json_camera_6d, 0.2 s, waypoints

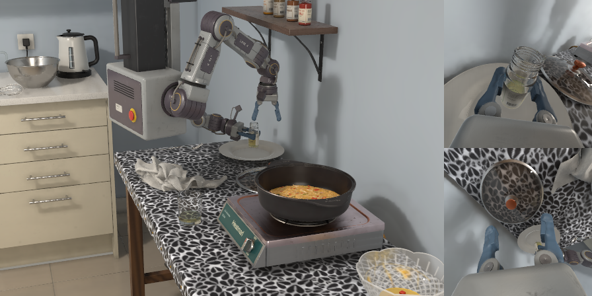R 157 -108 2262, -1 95 33, -100 -2 4, 72. L 132 -54 2619, 90 29 -32, -41 29 -87, 39. Base. Camera 869, 0 -95 -32
{"right": {"position": [0.157, -0.108, 2.262], "rotation": [-0.046, 0.325, -0.945, -0.999, -0.022, 0.041], "gripper": 0.072}, "left": {"position": [0.132, -0.054, 2.619], "rotation": [0.161, -0.911, -0.379, -0.406, 0.289, -0.867], "gripper": 0.039}, "base": [0.000, 0.000, 0.000]}

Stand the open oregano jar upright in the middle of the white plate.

{"right": {"position": [0.156, -0.108, 2.262], "rotation": [-0.046, 0.325, -0.944, -0.999, -0.022, 0.041], "gripper": 0.072}, "left": {"position": [0.132, -0.034, 2.626], "rotation": [0.162, -0.911, -0.378, -0.399, 0.290, -0.870], "gripper": 0.000}, "base": [0.000, 0.000, 0.000]}
